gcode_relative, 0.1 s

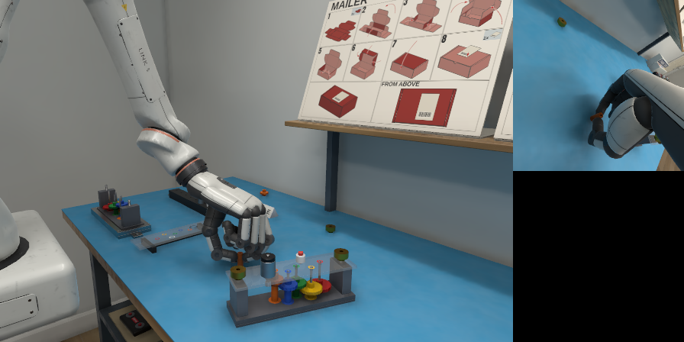R 489 -53 12, -8 -17 -98, 70 -71 7, 0, tips 24 52 154, 26 79 156, 9 62 98, -14 57 88, -30 57 79. Base. Camera 93 -605 361, 61 76 -23, 78 -62 -1

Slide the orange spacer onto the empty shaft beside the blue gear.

G91 G1 X-2.5 Y8.4 Z10.4 A0.0 B0.1 C1.0 S0.3
M100 (middle) 0.1 0.1 -2.1
M100 (ring) 0.1 1.0 -2.3
M100 (little) -0.6 0.8 -1.3
